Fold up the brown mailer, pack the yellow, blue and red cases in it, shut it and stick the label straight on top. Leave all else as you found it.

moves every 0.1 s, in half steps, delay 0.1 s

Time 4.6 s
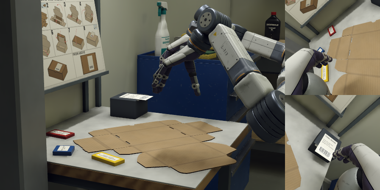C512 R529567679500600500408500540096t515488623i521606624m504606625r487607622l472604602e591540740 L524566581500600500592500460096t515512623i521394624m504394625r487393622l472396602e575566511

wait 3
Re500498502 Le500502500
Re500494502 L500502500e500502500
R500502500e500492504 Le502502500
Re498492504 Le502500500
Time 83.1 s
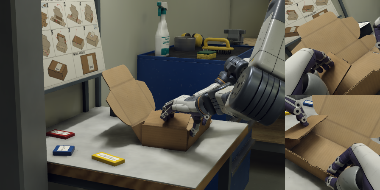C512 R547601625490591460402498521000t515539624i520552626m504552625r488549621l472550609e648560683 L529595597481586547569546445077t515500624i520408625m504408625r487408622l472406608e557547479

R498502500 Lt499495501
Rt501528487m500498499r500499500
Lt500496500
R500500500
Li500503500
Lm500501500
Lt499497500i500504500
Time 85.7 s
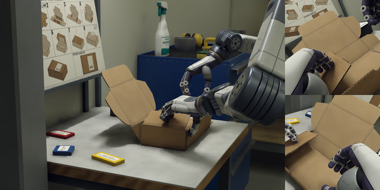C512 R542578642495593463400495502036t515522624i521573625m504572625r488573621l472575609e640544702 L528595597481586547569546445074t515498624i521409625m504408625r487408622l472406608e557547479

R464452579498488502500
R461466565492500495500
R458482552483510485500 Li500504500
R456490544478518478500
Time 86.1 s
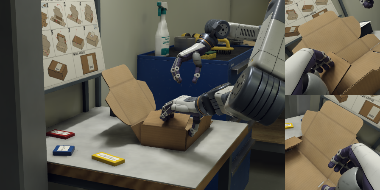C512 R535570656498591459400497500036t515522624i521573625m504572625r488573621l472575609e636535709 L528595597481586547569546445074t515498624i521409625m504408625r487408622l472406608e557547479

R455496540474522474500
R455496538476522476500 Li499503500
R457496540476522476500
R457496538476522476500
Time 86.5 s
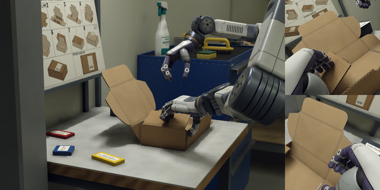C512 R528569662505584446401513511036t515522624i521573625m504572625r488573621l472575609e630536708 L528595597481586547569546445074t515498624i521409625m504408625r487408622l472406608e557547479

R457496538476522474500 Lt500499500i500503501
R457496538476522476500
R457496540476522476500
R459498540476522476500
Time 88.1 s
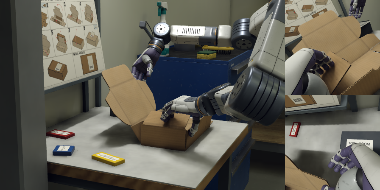C512 R498575681508551415424559528036t515522624i521573625m504572625r488573621l472575609e594535697 L528595597481586547569546445069t516494625i521410625m504410625r487413622l472411609e557547479

R510510481502504502500 Li500507500m500504499r500502500l500503500
R519518464 Lt500497500m500503500r500504500l500504500
R518526452 Lt500500499m500503500r500505500l500504500
R508528453e518518495 Lt500501499r500505500l500503500
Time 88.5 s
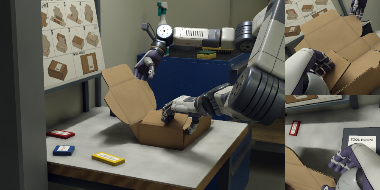C512 R501578675506552415424558530036t515522624i521573625m504572625r488573621l472575609e599539697 L528595597481586547569546445060t516488625i521413625m504414625r487417622l472415609e557547479

R501520470 Lm500502500r500504500l500503500
R499508488 Lt499507500i500497500m500494500r500490500l500494499
Li500496500l500489498
Rt500505500i500495500m500496500r500495500l500495500 Lt499505500i500499500m500498500r500495500l500492499
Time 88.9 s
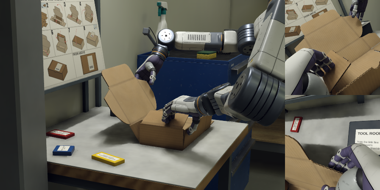C512 R501581671506552415424558530036t515522624i521573625m504572625r488573621l472575609e600540696 L528595597481586547569546445065t515492624i521412625m504412625r487414622l472414609e557547479

Lt500505500i500497500m500498500r500496499
Rt500505500i500495500m500496500r500495500l501495500 Ll500499500
Rt500505500i500495500m500496500r500495500l501495500 Lr500497500
Rt500504500i500495500m500496500r500495500l500495500 Li500499500
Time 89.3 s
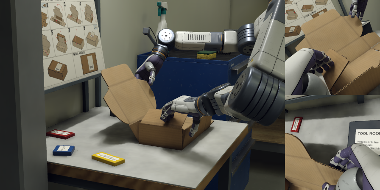C512 R501580671506552415424558530026t515527624i521568625m504568625r488568622l472570609e600540696 L528595597481586547569546444074t515498625i521408625m504409625r487408621l472408608e557547479

Rt500504500i500495500m500496500r500495500l500495500 L500500500m500499500
Rt500504500i500495500m500495500r500495500l500495500
R498498500t500504500i500495500m500496500r500495500l500495500 L500502500i500501500
R496498500500502500500t500505500i500495500m500495500r500495500l500495500
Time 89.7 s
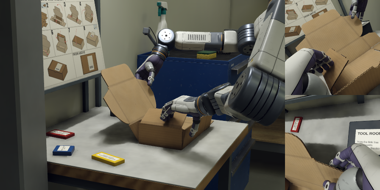C512 R501580671506552415424558530014t515532625i521561626m504562625r488561622l472563609e600540696 L528595597481586547569546444076t515499625i521407625m504408625r487408622l472408608e557547479

Rt500505500i500494500m500495500r500495500l500495500
Rt500505500i500494500m500495500r500495500l500495500 Li500502500
Rt500505500i500494500m500495500r500495500l500495500
Rt500505500i500494500m500495500r500495500l500495500 Li500503501
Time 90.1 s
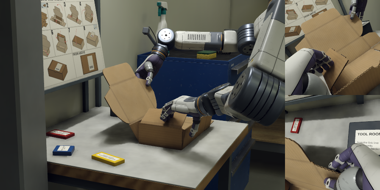C512 R500580671505552415424558531003t515538625i521555626m504556625r488555622l472556609e599540696 L528595597481586547569546445076t515499625i521407625m504408625r487408622l472408608e557547479

Rt500505500i500497500m500495500
Rt500503499i500497499m500500499r500499499l500495500
Rt501516494i499491496m500498498r500497499 Li500503500
Rt503527487i498485493m501495496r501496498 L502502500500498502500i501504500
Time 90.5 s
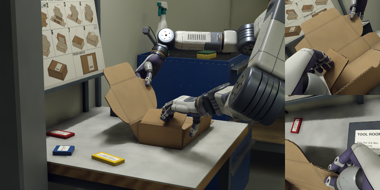C512 R500580671505552415424558531000t515538625i521553626m504554625r487553622l472552610e599540696 L528595597481586547569546445076t515499625i521407626m504408625r487408622l472408608e557547479

R502500498502500502500t504531484i498482492m501493497 L504500498501494508500
R508496495502498506500r501495498 L506498496503488516500
R519488486507498517500i500481491m500493497l501499500 L505496494506486520500i500503500
R530482477512496527500t503529486i498480491r500496498 L506496496506486520500
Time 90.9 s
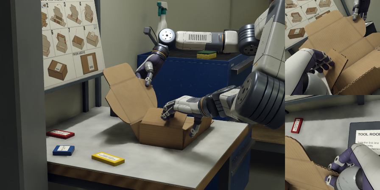C512 R501579670503555416422553532000t516541624i521553626m504553624r488552622l472550609e603541697 L529595596471583548569553450075t515499625i522409625m504408625r487408622l472408608e563550479

R538480471515496535500 L504496498
R538480471515494535500 L502498500i499501500
R538484471513494535500
R538488471513494535500 Li500499500
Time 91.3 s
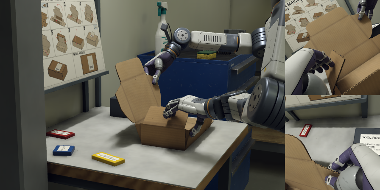C512 R508576665492562422411530533000t516541624i521553626m504553624r487551621l472549610e617544700 L529594596465581547568557453075t515499624i521410625m504408625r487408622l472408608e567552480

R542492470513496535500 Lt500499500
R544494470513496535500
R544498470513494535500 Li500499501
R538502473511494531500 Lt500498500
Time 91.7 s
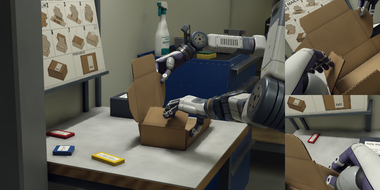C512 R515574661480566427406508533000t516541624i521553626m504553624r487551621l472549610e628545701 L529594595465581547568557453076t515499624i521409625m504408625r487408622l472408608e567552480

R525504482506496520500 Li501499500
Lt500497500i501500500
hold
hold
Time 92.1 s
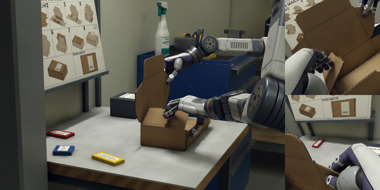C512 R519573658474566429405495530000t516541624i521553626m504553624r487551621l472549610e636546700 L529594596465581547568557453076t515499624i521408626m504408625r487408622l472408608e567552480

Li501501500
Li500503500m500504500r500503500l500502501
L498500500500502500500t500499500
Rt502529486m501495498r501497499 L496500500500504500500t500498500i500500499m501500500r500504500l500502501
L494500501500504500500t500494501i500501500m500499500r500503500l500502500
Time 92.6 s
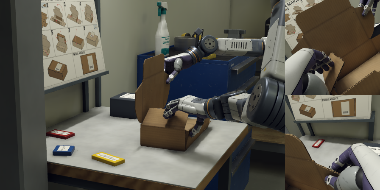C512 R519573658474566429405495530000t516541624i521553626m504553624r487551621l472549610e636546700 L529594596465581548567557453074t515499624i521409626m504411625r487410622l472409609e567552480

L494502501498506500500t500489501i500503501m500500499
L498506504486512501500m500501500
L503512508474514502500i500503500m500501500r500501500l500499499
L501512510466512503500r500502500
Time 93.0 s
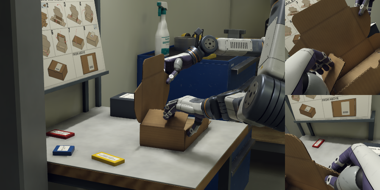C512 R519573658474566429405495530000t516541624i521553626m504553625r488551621l472549610e636546700 L529595596467584544563554444066t515491625i520410626m504411625r487413622l473415610e562550480

L501514510464508503500i501503500m500501500l499498499
L501514508462506503500t500496499i501504500m500503500r500503500l499499499
L501516508462504501500i501504500l499499499e461510537
L501516508462504499500t499496499i500505500m500503500r500503500l499499499e461510541
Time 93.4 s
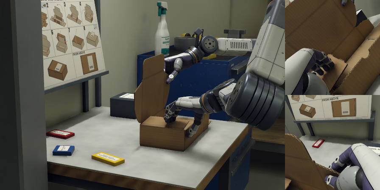C512 R519573658474566429405495530000t516541624i521553626m504553625r488551621l473549610e636546700 L529598597467591523560539430061t516488624i521412625m504412625r487416622l473417611e555551485

L501516506466504499500t499495500i500505500m500505500r500503500l499500498e467512541
L500512504478502498500t499495500i500505500r500504500l499500498
L500508500490500499500t500494500i500504500m500505500l499501498
Lt500494500i500504500m500506500r500503500l500501499
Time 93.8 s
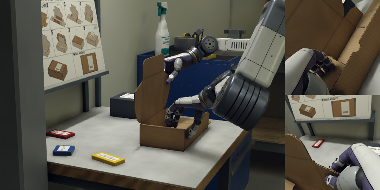C512 R519573658474566429405495530000t516541624i521553626m504553625r488551621l473549610e636546700 L529600597468594509559527424054t516485624i521418625m504414625r487419622l473419609e551553491

L498502500t500496500i500502500r500504500l500502500
L500500500500500500500t499498500l500502500
hold
hold
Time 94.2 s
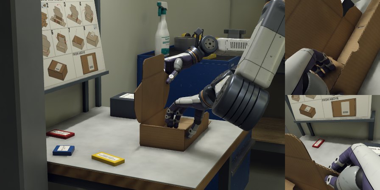C512 R519573658474566429405495530000t516541624i521553626m504553625r488551621l473549610e636546700 L530600597467594508559527424052t515485625i521420625m504416625r487421622l472421609e551553491

Ri498479490 Lt500497500i500501500m500505500r500503500l500502500
hold
L500500500500500500500
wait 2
Lt500496500i500501500m500504500r500502500l500501500
hold
Lt500498500i501500500m500503500r500500499l500499500
Lt500503500i500496500m500499500r500494500l501496501
Lt500508500i500493500m500495500r500490500l500489500
